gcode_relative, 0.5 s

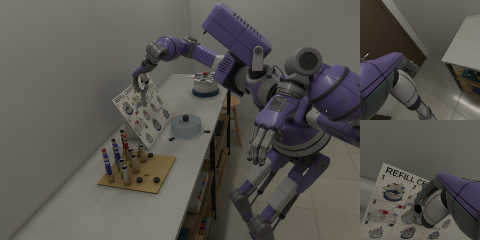R 513 -349 279, 0 0 -100, 58 -81 1, 23, tips 14 27 124, 24 64 125, 6 65 125, -10 43 56. L 330 400 340, 0 0 -100, -92 -39 0, 96, tips 15 12 123, 21 -106 124, 4 -106 125, -13 -107 122. Base. Camera 695 895 731, -25 -86 -45, -95 31 -7

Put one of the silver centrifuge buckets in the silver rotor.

T1 G91 G1 X-65.1 Y-99.0 Z7.0 A0.1 B0.1 C-10.9 S8.2
